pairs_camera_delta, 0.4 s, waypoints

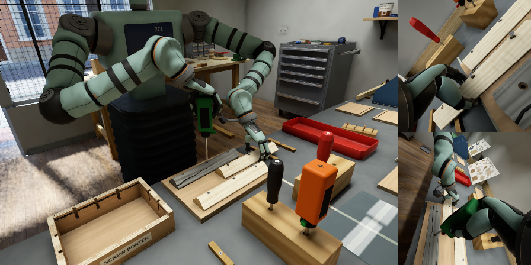R 16 -54 669, 4 86 50, 100 -6 2, 36, tips 21 16 104, 17 65 105, 3 64 105. L 193 81 801, 4 90 42, -60 -32 73, 42, tips 13 -11 104, 18 -65 105, 4 -66 105. Base. Camera 1251, -5 -90 -43

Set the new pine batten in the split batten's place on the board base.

R: position x=+0 y=+7 z=+4 grip=-15 thumb thumb_x=-2 thumb_y=+23 thumb_z=-7 index index_x=+0 index_y=-18 index_z=-4 middle middle_x=+0 middle_y=-6 middle_z=-2 | L: position x=+0 y=+0 z=+0 rotation rx=+0.1 ry=+0.0 rz=+0.0 grip=-15 thumb thumb_x=+2 thumb_y=-29 thumb_z=-8 index index_x=-1 index_y=+20 index_z=-4 middle middle_x=+0 middle_y=+12 middle_z=-3 | base forward=+0 left=+0 turn_left=+0.0
